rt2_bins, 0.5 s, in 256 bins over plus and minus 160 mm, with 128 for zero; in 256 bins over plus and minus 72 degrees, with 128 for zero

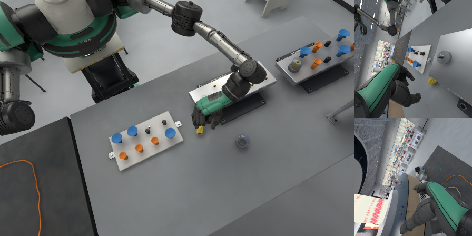R 424 -485 493, 95 -30 10, -26 -91 -32, 96, tips 15 -12 123, 21 106 124, 4 106 125, -13 107 122, -28 104 102. L 661 197 85, 36 -33 -87, 55 83 -9, 23, tips 15 -20 125, 15 -73 125, 6 -44 74, -10 -40 66, -21 -39 60. Base. Camera 850 22 665, -41 17 -90, 53 85 -8

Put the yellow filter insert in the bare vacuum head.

0 128 128 128 128 128 128 0 128 128 128 128 128 128 128 128 128 128 128 128 128 128 128 130 127 123 134 124 120 192 128 128 128 128 128 128 128 128 128 128 128 128 128 128 128 128 128 128
